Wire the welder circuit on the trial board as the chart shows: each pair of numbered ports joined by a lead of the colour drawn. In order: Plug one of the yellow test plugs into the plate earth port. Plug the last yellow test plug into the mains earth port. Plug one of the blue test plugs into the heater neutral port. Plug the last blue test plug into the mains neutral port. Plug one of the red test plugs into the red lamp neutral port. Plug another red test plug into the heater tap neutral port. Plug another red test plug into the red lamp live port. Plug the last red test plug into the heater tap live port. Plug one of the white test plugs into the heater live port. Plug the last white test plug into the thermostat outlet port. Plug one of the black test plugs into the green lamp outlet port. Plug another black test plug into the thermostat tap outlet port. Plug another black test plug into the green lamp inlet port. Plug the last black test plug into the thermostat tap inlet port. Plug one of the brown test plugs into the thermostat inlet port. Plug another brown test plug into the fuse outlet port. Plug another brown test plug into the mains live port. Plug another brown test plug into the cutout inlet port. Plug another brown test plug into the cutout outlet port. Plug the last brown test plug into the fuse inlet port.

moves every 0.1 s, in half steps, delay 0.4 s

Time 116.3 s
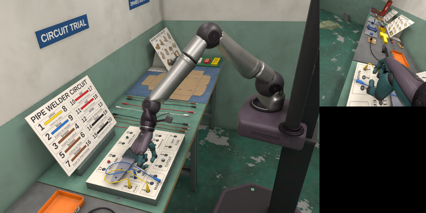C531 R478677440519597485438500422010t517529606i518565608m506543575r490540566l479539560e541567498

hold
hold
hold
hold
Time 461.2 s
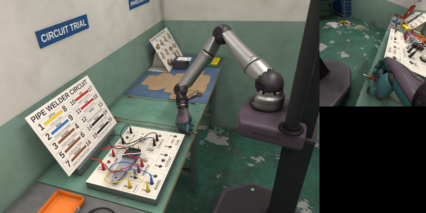C531 R528702527532594489467500406010t517529607i518565607m506543575r490540566l478539560e571587571

Rt500505500i500496500
hold
Ri500496500
Ri501495500
hold
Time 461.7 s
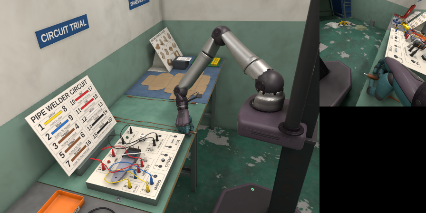C531 R528703527533594489467500406009t518530606i518564607m506543575r490540566l478539560e571588572

Rt499498500i500495500
Rt499497500i500495500
Rt500500499i500499500
Rt500504498i500498498m500500498r500500498l500500498
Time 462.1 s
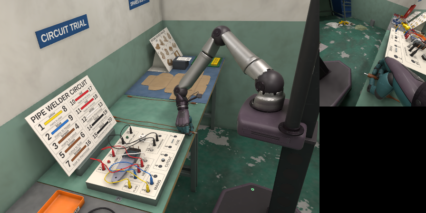C531 R528704527533594489467500406002t518534606i519558608m506543575r490540566l478539560e571588572

Rt501508497i501496497m500500497r500500497l501500497
R502496500i501495497m500500497r500500497
R502490500t501505499i501496499m500500497r500500497l501501497
R500484500t500502500i500498500m500500497r500500497
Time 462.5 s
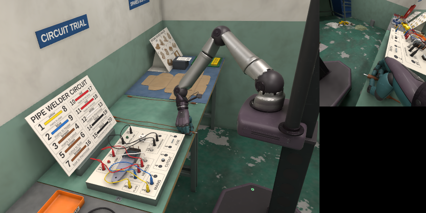C531 R528704527533594489467500406001t518533605i519556607m506543574r490540566l478539559e571588572

R500478500m500500497r500500497l500500498
R502474499m500500497r500501497l500500498
R502470499t500504499i501496498m500500497l500501498
R502472499
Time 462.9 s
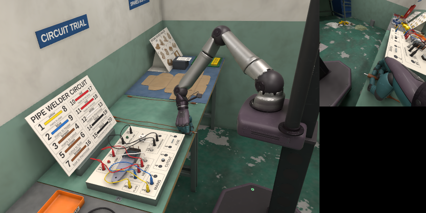C531 R528703527533594489467500406000t518535606i519556608m506544570r490540561l479540555e571587571

hold
Rm500501499r499501499
hold
hold
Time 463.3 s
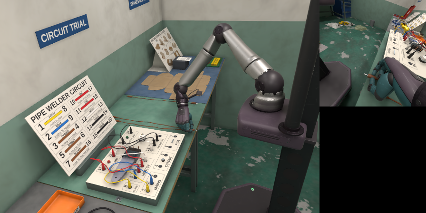C531 R528698527533594489467500406000t518535606i519555608m507544566r490541559l479541553e573584570

hold
hold
R500498500
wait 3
R502480499500496508500
R502456499502492517500
R502424499503488528500
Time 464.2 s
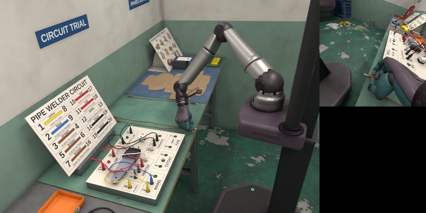C531 R527697527533594489467500406000t518535606i519555608m507545565r490542558l479541553e573583570

R504400499503484536500r500500501
R504386501502482540500t501503499m500500501l500500501
R506380501502480542500
R506380501503480544500t501504498r500501500
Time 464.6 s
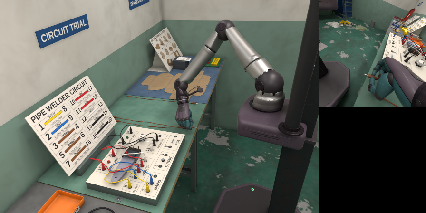C531 R527692527526596491471498404000t518535606i519555608m507545565r490542558l479541553e577578570

R504380499503480544500t501505498i501495498m500500499r500501499l500500499
R504380501503480544500t501505497m500500498r500501498l500500498
R504382501501480544500t501506497i501494497m500500497r500501498l500501498
R504382501501480544500r500501498
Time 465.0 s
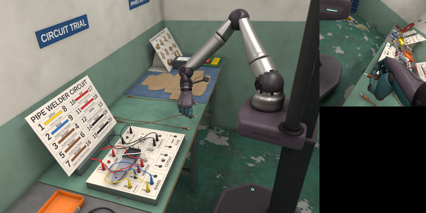C531 R527672528503600494482495402000t518535606i519555608m507545566r490542559l478541554e593566566

R504382501501480544500
R504382501503480544500
R504382501503480544500
R503382503503480544500e581496475
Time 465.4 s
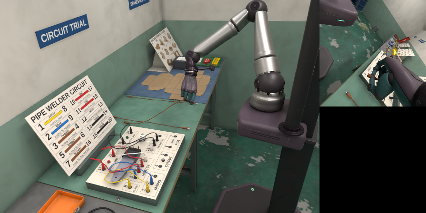C531 R526653528478597495495494400000t518535606i519555608m507545563r490543557l478542552e610558559

R501384502501480544500e575504482
R501400502501482537500
R495420503501486531500
R468444515500490527500
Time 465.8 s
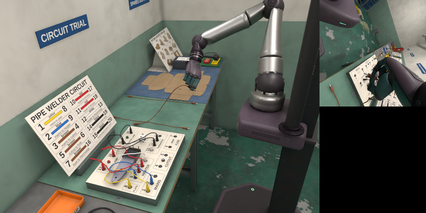C531 R526633528455589493508496400000t518535606i519555608m507544563r490543556l478542551e625555554

R436462527495492528500i500495497m500501499l501500499
R410474537493490529500t500503499i500497498m500501500l501500500
R401478541493490529500m500500502r500499501l501499501
R399478541495492530500m500499503r500499502l501499502e430548565
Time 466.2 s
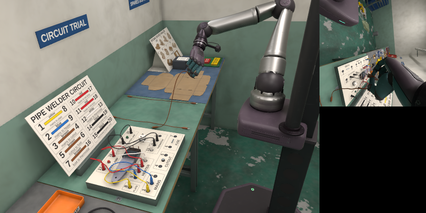C531 R524618529439579490517500401000t518535606i519555608m507544563r490543556l478542551e633557553

R402478537495492528500e431546555
R416482533496494524500t500504498i501496498l500500501
R436484525495496519500t500503498i500497498m500500501
R461478515
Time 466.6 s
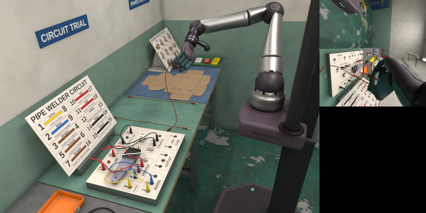C531 R508613535428568483522499403000t518535606i519555608m507545565r490542557l479541552e623565565

R484468506r500500501
R496460501501500504500
R500456498m500500501l501500501
R502456499t500503499
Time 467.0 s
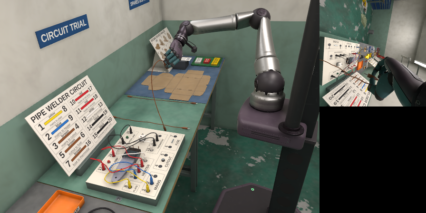C531 R495610540422558479525499403000t518535606i519555608m507544566r490542558l478541553e614571571

R502458499
R502470499
hold
hold
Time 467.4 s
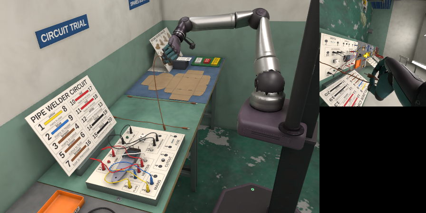C531 R495604540421557479525500403000t518535606i519555608m507544567r490542559l479541554e614569570

hold
hold
hold
hold
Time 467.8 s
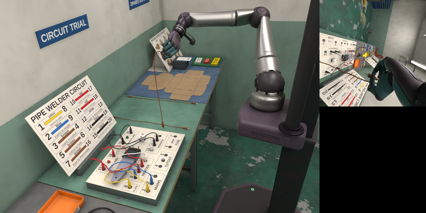C531 R495600540421557479525500403000t518535606i519555608m507544567r490542559l479541554e614568569

R503500497
hold
hold
hold
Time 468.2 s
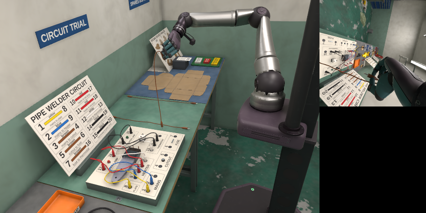C531 R495600540421557479525500403000t518535606i519555608m507544567r490542559l479541554e614568569

hold
Re498510510
Re499526520
Re500536527
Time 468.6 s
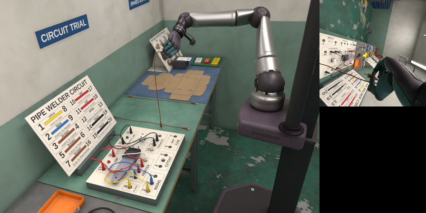C531 R495600540421557479525500403000t518535606i519555608m507544567r490542559l479541554e614568569

hold
hold
hold
hold
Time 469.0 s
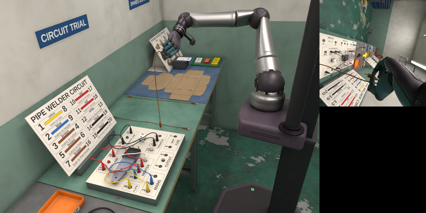C531 R495600540421557479526500403000t518535606i519555608m507544567r490542559l479541554e614571572

R507472496500498500500
R515446491500496500500
R523424483500494500500
R531420477500490500500
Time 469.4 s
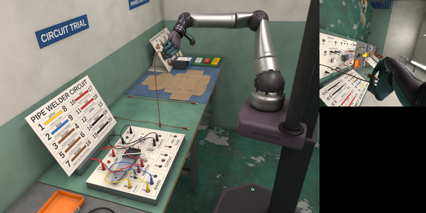C531 R495600540421557479525500403000t518535606i519555608m507544567r490542559l479541554e614573573

R536418470500488500500
R540422463500486500500
R541442450500486500500
R542466440500484500500
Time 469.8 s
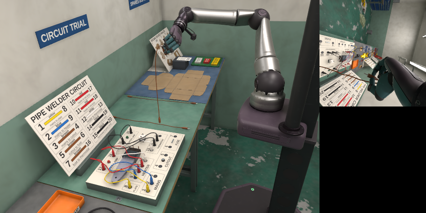C531 R498590538421557477528500404000t518535606i519555608m507544567r490542559l479541554e615570570

R540486430500484500500
R538496421500484500500
R537498410500486500500
R534498403500486500500
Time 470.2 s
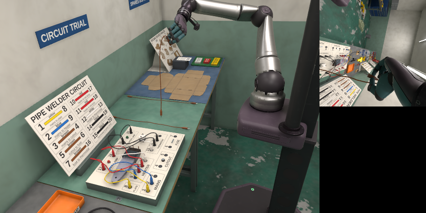C531 R504580531423557471536500407000t518535606i519555608m507544567r490542559l479541554e617567568

R529498400500486500500e501484486
R522500402500488500500e495482486
R513500408500490500500e489482485
R507500413e483484485
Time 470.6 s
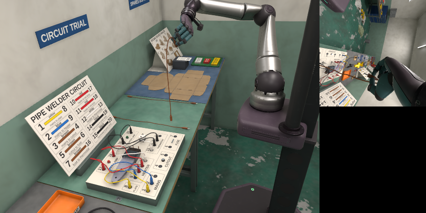C531 R510579517426557465543500410000t518535606i519555608m507544567r490542559l479541554e619565566

R499500421498496500500e481484485
R495498431
R494498443
R494498451
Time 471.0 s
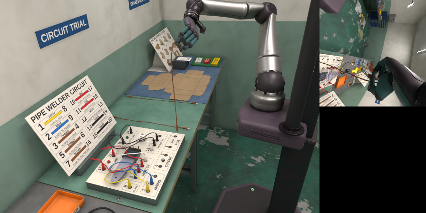C531 R512579501428558460549500413000t518535606i519555608m507544567r490542559l479541554e618562564

R495500462
R497500472
R500498484
R502498492
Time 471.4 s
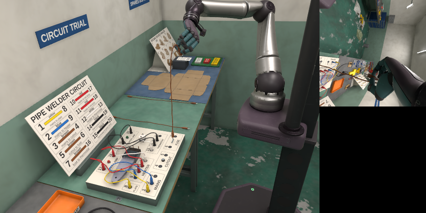C531 R511579490429558459549500413000t518535606i519555608m507544567r490542559l479541554e615560561

hold
hold
hold
R502536499
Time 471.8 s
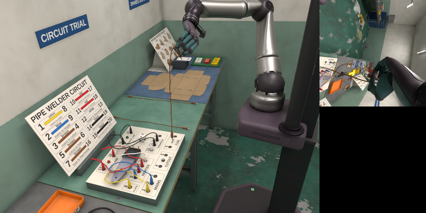C531 R510579487429557459550500413000t518535606i519555608m507544567r490542559l479541554e613559561

R502570499e498514516
R489594501
R471592509
R440578518t501504498
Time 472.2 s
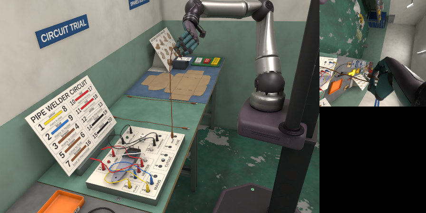C531 R510580487429557459549500413000t518535606i519555608m507544567r490542559l479541554e613559561

R415566526500502500500i501496498m500500499r500500499l500500499
R397558532500508502500t501505498i501495498m500500498r500500498
R392558535500516502500m500500497l500501498e422520505
R392560537501524504500t501506497i501494497m500501498r500501498
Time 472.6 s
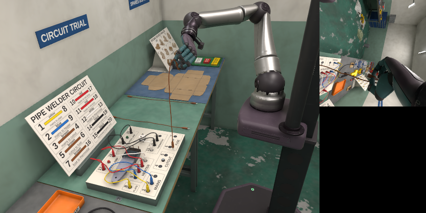C531 R506595488429557459550499413000t518535606i519555608m507544567r490542559l479541554e608563565

R395566540501530504500m500501498
R403576540501534504500t501507497l500500499
R414588540499538504500r500500499
R429602538499540504500
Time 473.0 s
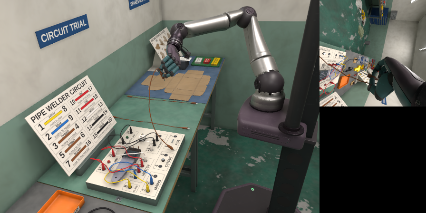C531 R488605494426557464544499410000t518535606i519555608m507544564r490542557l478542552e595567567

R442612535499542504500
R455618532500542502500
R463622532500540502500
R480626530494534500500
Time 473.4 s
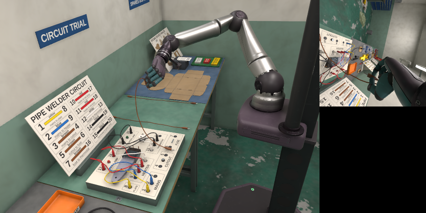C531 R472620501419555479525500403000t519535606i519555608m507545563r490543556l478542551e586572569

R501628529488524499500
R528624528478508497500
R552614523472492497500t500506498e538654569
R567602519467480498500t500503499i501496498
